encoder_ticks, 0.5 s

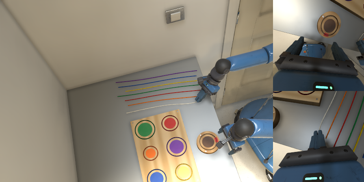R joints 8 -10 108 13 -60 159, 509 -227 818, 64 12 -76, 18 -98 0, 3. L joints -17 15 102 7 -106 -163, 524 53 901, 15 -16 -98, -6 -99 15, 94. Torso joints 681. Camera 894 424 2384, -7 -48 -88, -90 40 -15
2135,1930,3280,2202,1367,3857,3,1853,2223,3211,2123,837,191,94,681

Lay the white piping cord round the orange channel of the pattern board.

2151,1996,3356,2202,1226,3870,4,1853,2223,3212,2123,836,191,94,680
